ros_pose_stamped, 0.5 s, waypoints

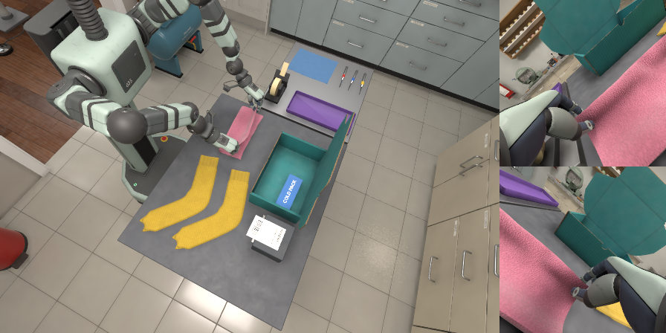R 551 -56 41, 19 17 -97, 98 -8 17, 0, tips 13 33 104, 14 47 105, 6 38 53, -8 36 47. L 562 173 42, 16 -19 -97, -98 8 -18, 0, tips 13 -34 104, 14 -47 105, 5 -38 53, -8 -36 47. Base. Camera 748 -533 929, -11 43 -89, 94 35 5
right_pose: {position: {x: 0.5515, y: -0.0560, z: 0.0412}, orientation: {x: 0.724, y: 0.677, z: 0.127, w: 0.001}}
right_gripper: {position: 0.0000}
right_thumb: {thumb_x: 0.0134, thumb_y: 0.0335, thumb_z: 0.1035}
right_index: {index_x: 0.0136, index_y: 0.0469, index_z: 0.1047}
right_middle: {middle_x: 0.0055, middle_y: 0.0379, middle_z: 0.0528}
right_ring: {ring_x: -0.0085, ring_y: 0.0359, ring_z: 0.0467}
left_pose: {position: {x: 0.5624, y: 0.1732, z: 0.0423}, orientation: {x: 0.666, y: -0.735, z: 0.125, w: 0.002}}
left_gripper: {position: 0.0000}
left_thumb: {thumb_x: 0.0133, thumb_y: -0.0341, thumb_z: 0.1036}
left_index: {index_x: 0.0136, index_y: -0.0474, index_z: 0.1046}
left_middle: {middle_x: 0.0055, middle_y: -0.0379, middle_z: 0.0527}
left_ring: {ring_x: -0.0084, ring_y: -0.0358, ring_z: 0.0471}
base: {forward: 0.0000, left: 0.0000, turn_left: 0.000}

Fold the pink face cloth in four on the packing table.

right_pose: {position: {x: 0.5541, y: -0.0571, z: 0.0187}, orientation: {x: 0.722, y: 0.678, z: 0.136, w: 0.015}}
right_thumb: {thumb_x: 0.0134, thumb_y: 0.0394, thumb_z: 0.1016}
right_index: {index_x: 0.0147, index_y: 0.0412, index_z: 0.1027}
right_middle: {middle_x: 0.0055, middle_y: 0.0372, middle_z: 0.0535}
right_ring: {ring_x: -0.0084, ring_y: 0.0356, ring_z: 0.0466}
left_pose: {position: {x: 0.5652, y: 0.1731, z: 0.0191}, orientation: {x: 0.664, y: -0.735, z: 0.137, w: -0.006}}
left_thumb: {thumb_x: 0.0133, thumb_y: -0.0398, thumb_z: 0.1017}
left_index: {index_x: 0.0145, index_y: -0.0414, index_z: 0.1027}
left_middle: {middle_x: 0.0054, middle_y: -0.0375, middle_z: 0.0529}
left_ring: {ring_x: -0.0084, ring_y: -0.0359, ring_z: 0.0470}
base: {forward: 0.0001, left: 0.0000, turn_left: 0.000}
